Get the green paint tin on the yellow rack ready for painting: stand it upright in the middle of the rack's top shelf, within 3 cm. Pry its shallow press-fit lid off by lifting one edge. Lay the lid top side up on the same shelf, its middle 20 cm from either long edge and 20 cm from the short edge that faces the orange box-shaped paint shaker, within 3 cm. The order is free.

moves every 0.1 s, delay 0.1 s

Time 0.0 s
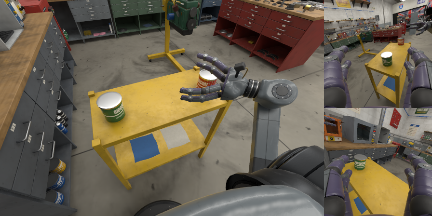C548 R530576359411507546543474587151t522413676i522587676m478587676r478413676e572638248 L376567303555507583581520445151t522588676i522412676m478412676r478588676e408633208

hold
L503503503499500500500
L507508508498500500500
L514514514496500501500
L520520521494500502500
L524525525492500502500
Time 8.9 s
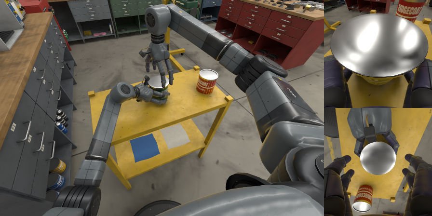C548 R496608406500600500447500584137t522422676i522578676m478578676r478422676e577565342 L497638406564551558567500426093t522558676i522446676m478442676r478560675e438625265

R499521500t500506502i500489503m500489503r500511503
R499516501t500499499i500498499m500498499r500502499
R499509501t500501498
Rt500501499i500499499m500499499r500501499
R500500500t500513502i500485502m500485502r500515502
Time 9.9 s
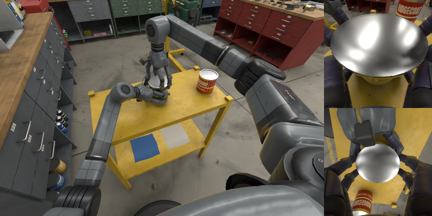C548 R496617406500600499446501584106t522436676i522561676m478566676r478434676e577568341 L497638406564551558567500426093t522558676i522446676m478442676r478560675e438624265

Rt500504501i500489500m500484500r500515500
Rt500513501i500477500m500472500r500528500
Rt500519500i500469498m500469498r500531498
hold
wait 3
R500499500501500500500
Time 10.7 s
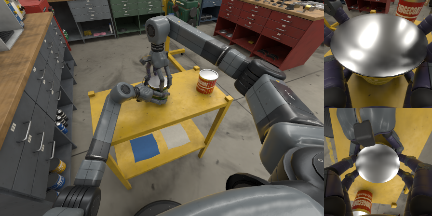C548 R496617406500600499446501584103t522437676i522559676m478561676r478438676e578568341 L497638406564551558567500426093t522558676i522446676m478442676r478560675e438624265

R500498500502500501500
R500497500503500502500
R500497500504500502500
R500496500504500502500
R501499499504500502500
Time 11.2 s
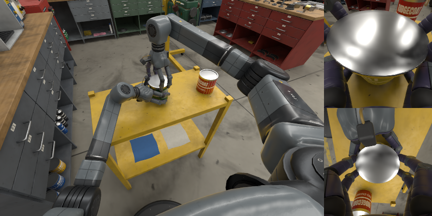C548 R496616406498600503446496584103t522437676i522559676m478561676r478438676e580568341 L497638406564551558567501426093t522558676i522446676m478442676r478560675e438625265

R501499500503500502500
R500499500503500502500
hold
hold
hold
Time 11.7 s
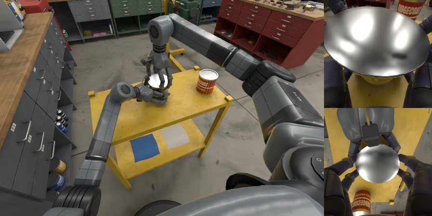C548 R496615405495600508446491584103t522437676i522559676m478561676r478438676e583568339 L497638406564551558567500426093t522558676i522446676m478442676r478560675e438624265

hold
hold
R500501501
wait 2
R500500501
hold
L499511499t500484500i500530496m500532497r500468498
R500500500499500500500 L499509499t500494500i500510499m500511500r500489500
R500499501498500499500 L499507499t500501500i500499500m500499500r500501500
R500498502498500499500 L499505499t500502500i500498500m500498500r500502500
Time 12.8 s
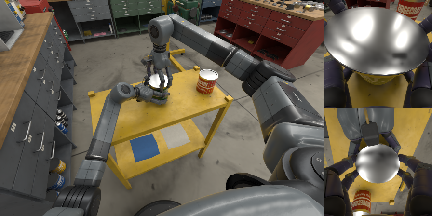C548 R496615406496600507447492584103t522437676i522559676m478561676r478438676e583568339 L497638406564551558567500426095t522559676i522445676m478441676r478561675e438624265

R499498501498500499500 L499503499t500503500i500498500m500497500r500503500
R499498500498500498500 L499501499t500504500i500497500m500497500r500503500
R499498500498500498500 L498498499t500511500i500484500m500489500r500511500
R500498500498500499500 L494494494t500514500i500481500m500486500r500513500
R500498500498500499500 L488490488t500512500i500486500r500509500
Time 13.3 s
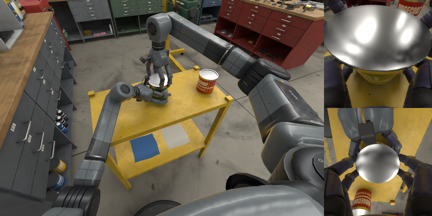C548 R496614406498600503446497584103t522437676i522559676m478561676r478438676e580567340 L496637406564551558567500426115t522568676i522434676m478432676r478570676e438624265

R499498500498500499500 L479484480m500495500e488508486
R498496499499500499500 L472478474e485509482
R498489499499500499500 L466477471t500499500e481509480
R494483497 L464479470500500499500e480508479
R480483491 L461482471500499499500e480507477
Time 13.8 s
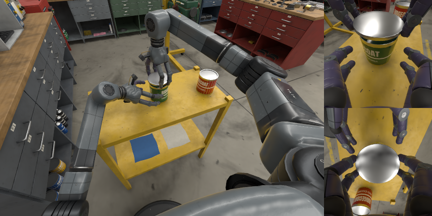C548 R495610406500600500446500584103t522437676i522559676m478561676r478438676e577566341 L482626393563551559568501426133t522576676i522424676m478424676r478576676e430629256

R464487485 L459485472500499499500e480506477
R455494481 L457488472501499498500e481506476
R452500480 L455489472501499498500e483505475
R451502480 L456489472501499498500e484503476
R452505480 L457488473501499498500e484502477
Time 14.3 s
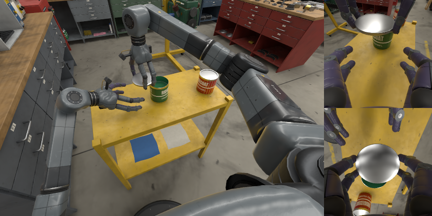C548 R474606397500600499446501584103t522437676i522559676m478561676r478438676e565564344 L459619377563548561570500429132t522576676i522424676m478424676r478576676e420633242

R456515481 L457489473501499499500e485501477
R462525483 L457489472501499499500e485500477
R472535488 L457488473501499498500e486500478
R483543493 L457489473501499498500e488499479
R491547495 L459489474501499499500e489499480
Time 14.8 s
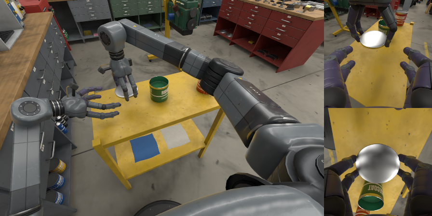C548 R453619388501600500446501584103t522437676i522559676m478561676r478438676e549568345 L435612362562545565572500431132t522576676i522424676m478424676r478576676e411633229

R495546497 L462490476501499499500e490498483
R497539498 L470493481501499499500e493498487
R497529499i501472498m501472499r501530499 L479494487e495499492
R499520500 L489497493e497499496
R501514500 Le499500499
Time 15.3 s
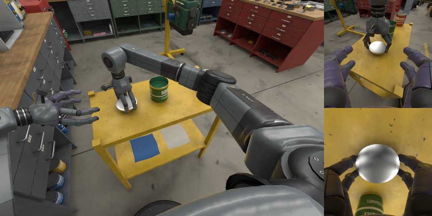C548 R450641387500600499446501584103t522437676i522559676m478561676r478438676e546577343 L418607352561542567573500432132t522576676i522424676m478424676r478576676e407632221

R501507500
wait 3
Rt500509500i500486500m500486500r500515500
Rt500501500i500500501m500500501r500500501
Rt500499500i500501500m500501500r500499500
Rt500497500i500503500m500503500r500498500
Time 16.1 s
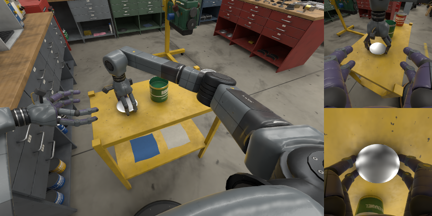C548 R450643387500600500446500584105t523436676i522560676m478562676r478437676e546578342 L418607351562543566573500432132t522576676i522424676m478424676r478576676e406632221

Rt500496500i500503500m500503500r500497500
Rt500493500i500509500m500508500r500493500
Rt500494500i500512500m500511500r500491500
Ri500512499m500511499r500494500
Ri500508499m500507499r500499500
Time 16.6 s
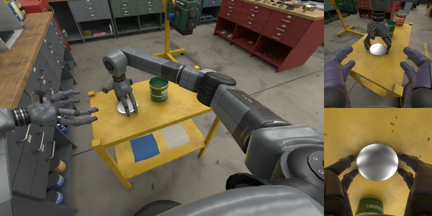C548 R450643387500600500446500584121t523429676i522569676m478570676r478429676e547578342 L418607351562543566573500432132t522576676i522424676m478424676r478576676e406632221

Ri500501500
R500495500i500497500m500498500 L500500500
R500487500m500496501
R501475499502500501500m500496500
R503463496503500502500m500498500
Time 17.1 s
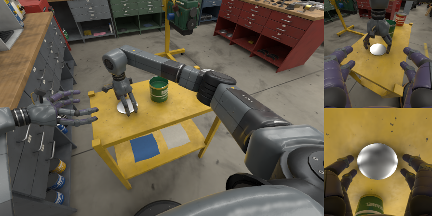C548 R450641387500600500446500584126t523427676i522573676m478574676r478428676e547577342 L418607351562543566573500432132t522576676i522424676m478424676r478576676e406632221

R507458492506500505500
R511462487510500508500
R513467484512500510500
R514473483512500510500
R513476483512500510500
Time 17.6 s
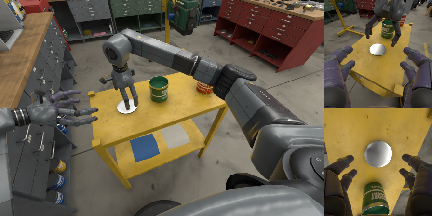C548 R454621382488598516447480583126t523427676i522572676m478572676r478428676e563572343 L418607351562542566573500432132t522576676i522424676m478424676r478576676e406632221

R513477483512500510500
R513478484512500510500
R513479485512500510500
R510482488510500508500
R507487491507500506500
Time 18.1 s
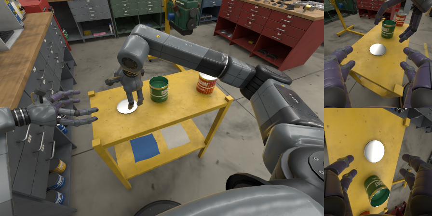C548 R461607374470587539455451574126t523427676i522572676m478572676r478428676e585570338 L418607351562543566573500432132t522576676i522424676m478424676r478576676e406632221

R504493494503500503500
R502497498501500501500
hold
hold
hold
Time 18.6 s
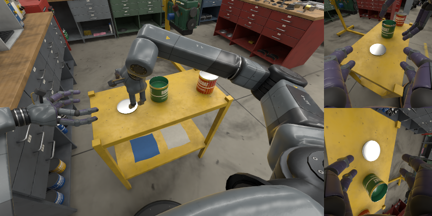C548 R463603371464582545458443570126t523427676i522572676m478572676r478428676e590569336 L418607351562543566573500432132t522576676i522424676m478424676r478576676e406632221

hold
hold
hold
R500500499
hold
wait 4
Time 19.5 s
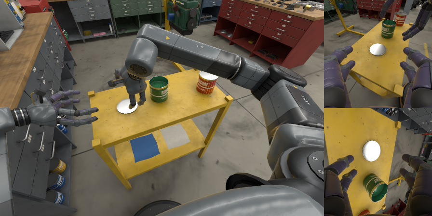C548 R463603371465582545458443571126t523427676i522572676m478572676r478428676e590569336 L418607351562543566573500432132t522576676i522424676m478424676r478576676e406632221

hold
hold
hold
hold
hold
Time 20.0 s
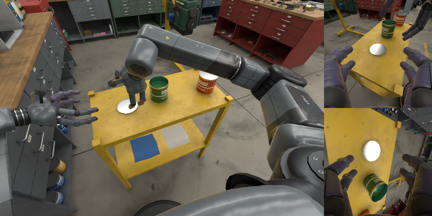C548 R463603371464582545458443571126t523427676i522572676m478572676r478428676e590569336 L418607351562543566573500432132t522576676i522424676m478424676r478576676e406632221

done
